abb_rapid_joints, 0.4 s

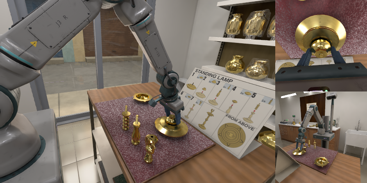R joints -3 42 -6 103 14 15 -12, 648 -12 77, 34 -1 -94, 2 100 0, 57. Torso joints 547. Camera 197 -387 447, 49 77 -40, 85 -52 6
MoveAbsJ [-3.4,42.2,-5.9,103.3,13.9,15.2,-11.9], vmax, fine, tool0;
g_MoveTo 57.0;
Set_torso [546.6];

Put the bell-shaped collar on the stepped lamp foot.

MoveAbsJ [-3.2,42.9,-5.7,103.3,13.9,14.5,-12.0], vmax, fine, tool0;
g_MoveTo 46.9;
